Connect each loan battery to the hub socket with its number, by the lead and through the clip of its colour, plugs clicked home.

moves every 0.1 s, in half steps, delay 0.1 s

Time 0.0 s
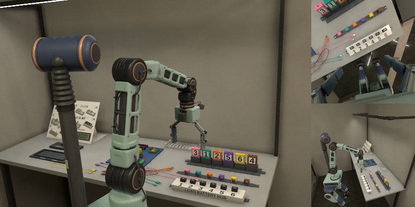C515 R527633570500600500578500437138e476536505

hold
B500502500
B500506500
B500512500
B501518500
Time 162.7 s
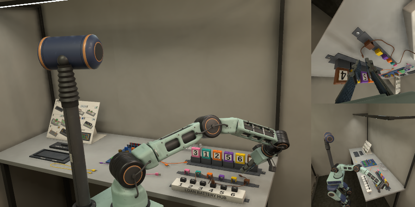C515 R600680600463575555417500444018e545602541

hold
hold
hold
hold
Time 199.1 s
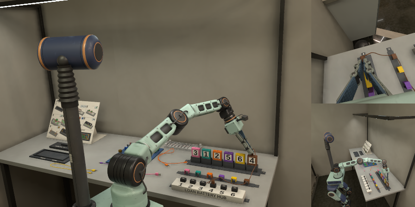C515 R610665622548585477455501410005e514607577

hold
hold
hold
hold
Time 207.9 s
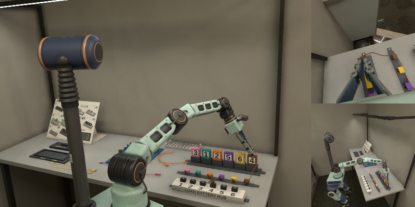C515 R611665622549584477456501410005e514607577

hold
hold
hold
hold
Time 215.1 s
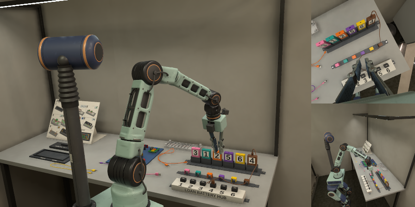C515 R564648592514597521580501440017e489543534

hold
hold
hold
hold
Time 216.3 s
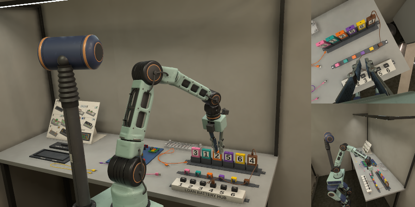C515 R564648592514597521580501440017e489543534

hold
hold
hold
hold
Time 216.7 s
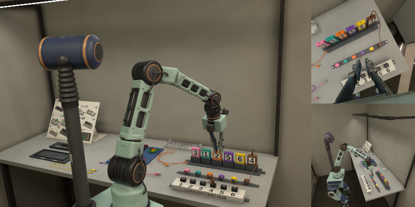C515 R564648592514597521580501440017e489543534

hold
hold
hold
hold
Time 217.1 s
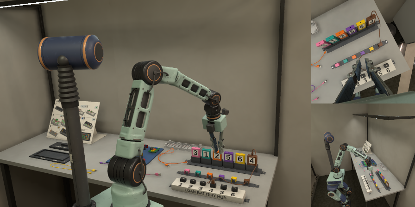C515 R564648592514597521580501440017e489543534

hold
hold
hold
hold
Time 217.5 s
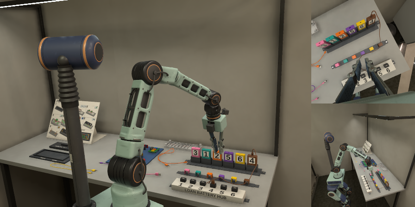C515 R564648592514597521580501440017e489543534

hold
hold
hold
hold
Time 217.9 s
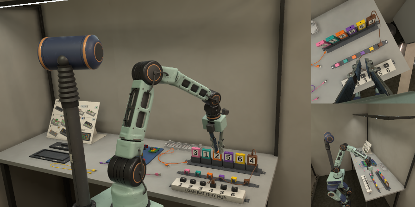C515 R564648592514597521580501440017e489543534

R489510504496502505497
R475524507491508508500
R456542514482514514500
R443556517479516518500e501530562
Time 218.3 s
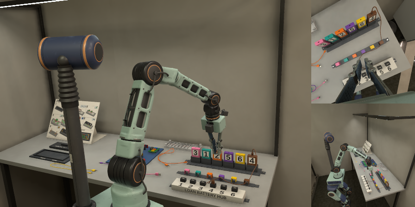C515 R560652593511598515578501437014e489545539

R456570514477518520500
R474578512477520520500
R492584506479518521500
R499588504482516521500
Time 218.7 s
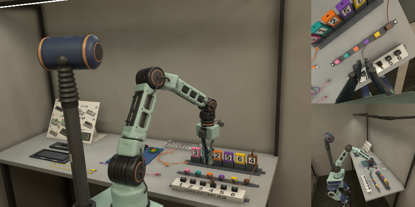C515 R552667596496600497568500427014e495557555

R500582503488512516500
R502568501495506509500
R500546500
R500532500
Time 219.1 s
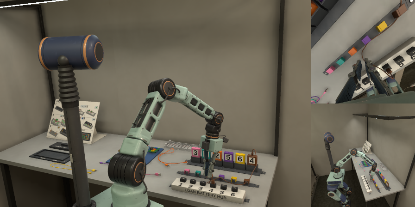C515 R552684597485598489562501422014e502568563

R500522500
R500516500
R500510500
R500506500
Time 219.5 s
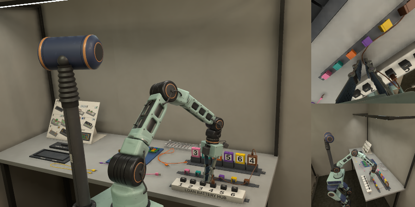C515 R552689597486598490562501422014e503570564

R500504500
hold
R500500500
R500500500500500500486
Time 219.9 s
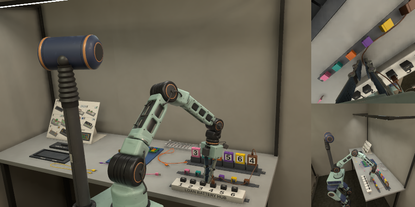C515 R552689597486598490562501422014e503570564

hold
hold
hold
hold
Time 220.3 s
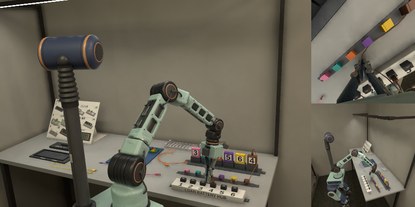C515 R552689597486598490562501422002e503570564

hold
R500500500500502500500
R497496500500504500500
R493494499500508500500
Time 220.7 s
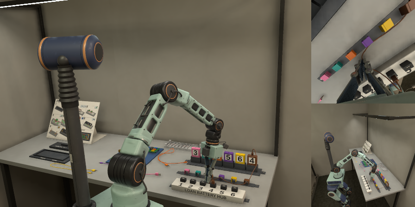C515 R552689597486598490562501421002e503570564

R484496497500518500500
R474500496500526500500
R476500497500524500500
R483500495500518500511
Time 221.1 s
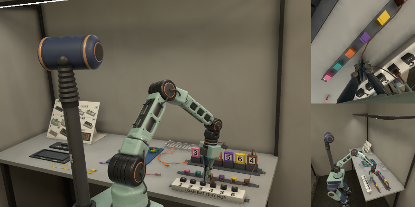C515 R548689596485599492550501413002e500567563

R491500498
hold
hold
R500498500
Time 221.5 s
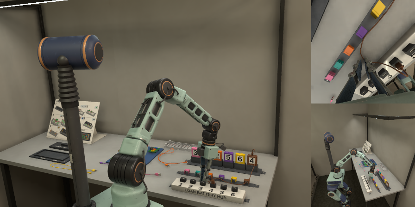C515 R547689596484599493545501411013e500566563

R500486500
R502470501
R500448500
R500428500
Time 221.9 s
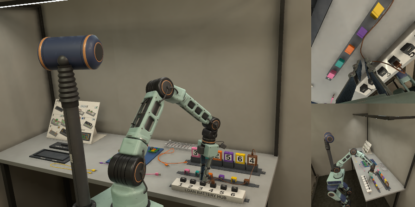C515 R547684596484598493545501411013e498563560

R500416500
R500416500e477472480
R500424500
R500440500
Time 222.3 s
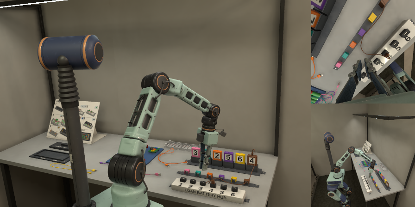C515 R547666596484599494545501411013e493557555

R501468498
hold
hold
hold
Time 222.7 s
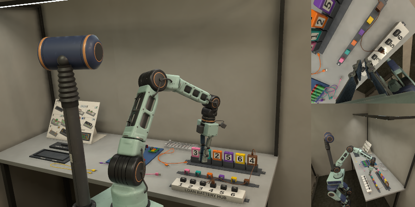C515 R547660596484599493545501411013e493555554

hold
hold
hold
hold
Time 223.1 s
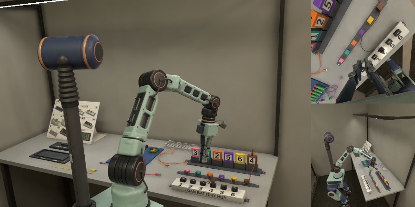C515 R547660596484598493545501411013e493556554

hold
hold
hold
hold
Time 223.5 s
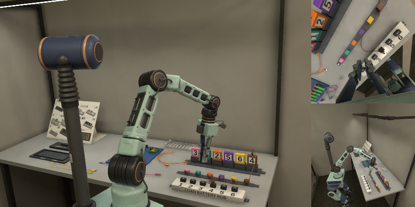C515 R547660596484598493545501411013e493556554

hold
hold
hold
hold
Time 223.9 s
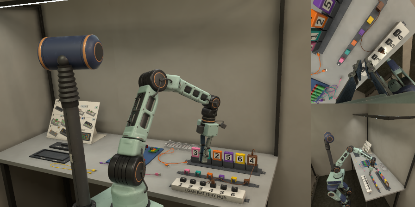C515 R547660596484598493545501411013e493556554

hold
hold
hold
hold
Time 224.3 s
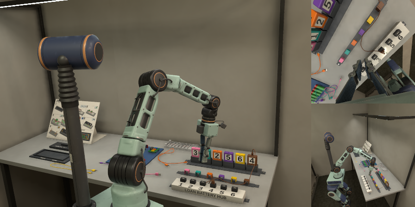C515 R547660596484598493545501411013e493556554

hold
hold
hold
hold
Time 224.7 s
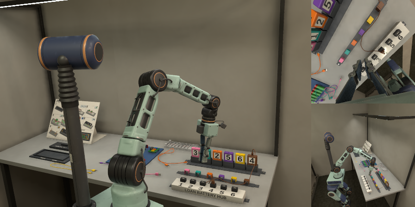C515 R547660596484598493545501411013e493556554

hold
hold
hold
hold
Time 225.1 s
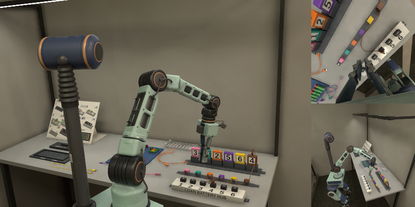C515 R547660596484598493545501411013e493556554

hold
hold
hold
hold
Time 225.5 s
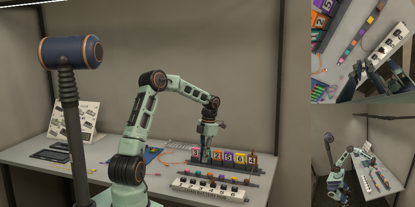C515 R547660596484598493545501411013e493556554

hold
hold
hold
hold
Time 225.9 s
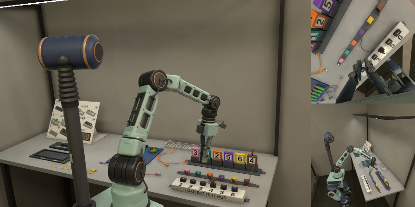C515 R547660596484598493545501411013e493556554

hold
hold
hold
hold
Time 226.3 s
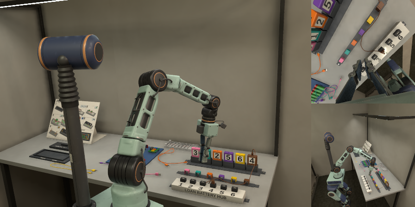C515 R547660596484598493545501411013e493556554

hold
hold
hold
hold
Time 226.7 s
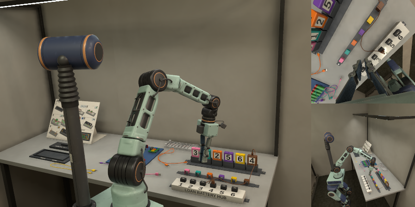C515 R547660596484598493545501411013e493556554

hold
hold
hold
hold
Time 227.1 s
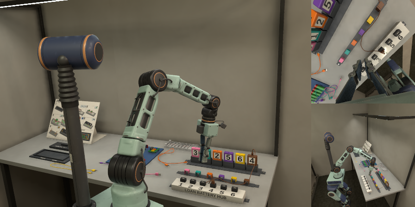C515 R547660596484598493545501411013e493556554

hold
hold
hold
hold
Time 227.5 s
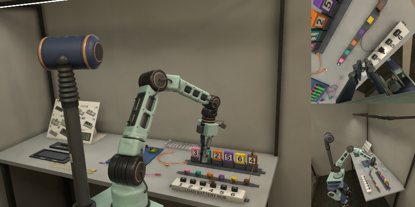C515 R547660596484598493545501411013e493556554

hold
hold
hold
hold
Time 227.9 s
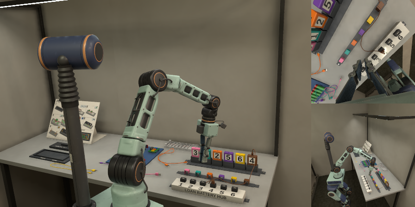C515 R547660596484598493545501411013e493556554

hold
hold
hold
hold
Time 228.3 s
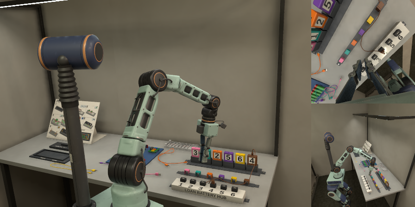C515 R547660596484598493545501411013e493556554

B499502500
B498506500
B496511500
B495517500
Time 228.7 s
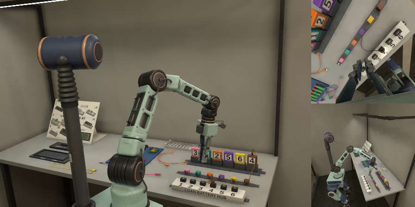C515 R545660596484598493545501411013e491556555

B493523500
B491527500
B490530500
B489532500
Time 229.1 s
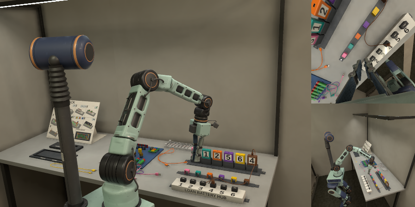C515 R535660600484598493545501411013e479556559

B489534500
B488535500
B489535500
B489534500
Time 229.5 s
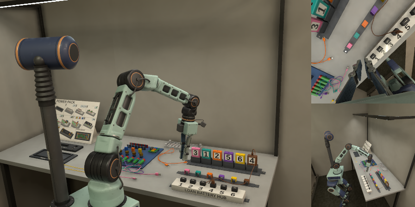C515 R520660606484598493545501411013e464556565

B490531500
B491527500
B492524500
B493519500
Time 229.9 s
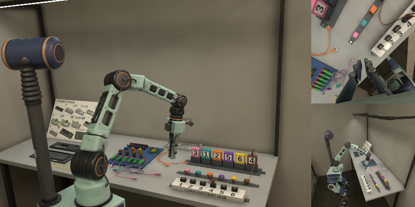C515 R506660611484599493545501411013e452556570

B495514500
B497508500
hold
hold
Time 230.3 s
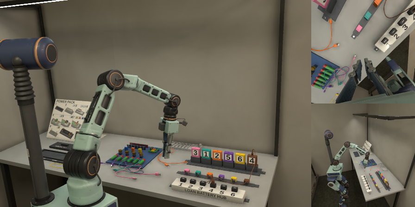C515 R501660613484599493545501411013e447555571

hold
hold
hold
hold
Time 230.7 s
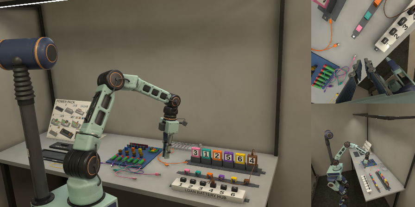C515 R501660613484598493545501411013e448556571

hold
hold
hold
hold
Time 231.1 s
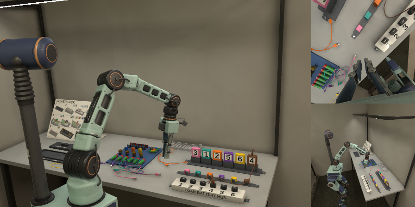C515 R501660613484598493545501411013e448556571

hold
hold
hold
hold
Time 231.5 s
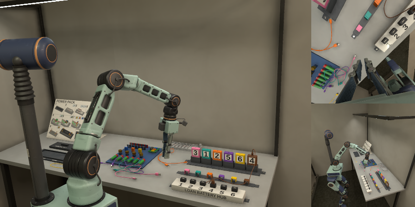C515 R501660613484598493545501411013e448556571

hold
hold
hold
hold
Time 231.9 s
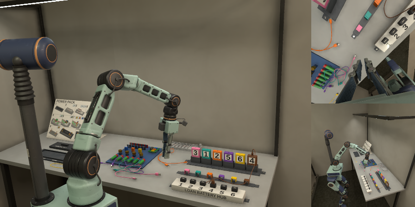C515 R501660613484598493545501411013e448556571

hold
hold
hold
hold
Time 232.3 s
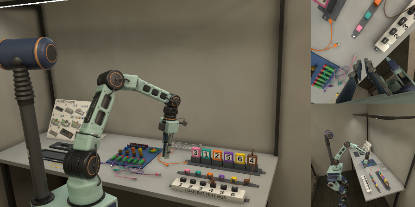C515 R501660613484598493545501411013e448556571

hold
hold
hold
hold
